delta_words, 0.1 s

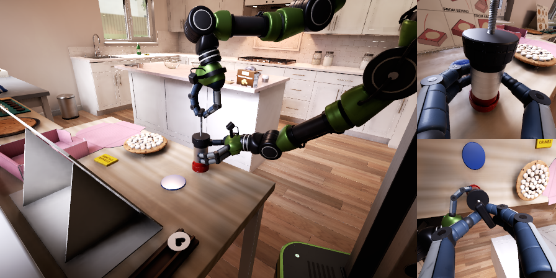R -16 208 646, -22 97 15, -81 -26 52, 11, tips 0 -16 144, 12 7 146, -12 17 146. L -14 357 649, -95 22 -20, -21 -1 98, 42, tips 0 29 145, 12 -29 146, -12 -30 146. Base. Camera 417, 1 42 91, 100 -3 0

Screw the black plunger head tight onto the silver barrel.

R right 0 cw 1 close 11t500499500 L right 0 ccw 1 close 2t500502500i500500500m500500500 B500500500
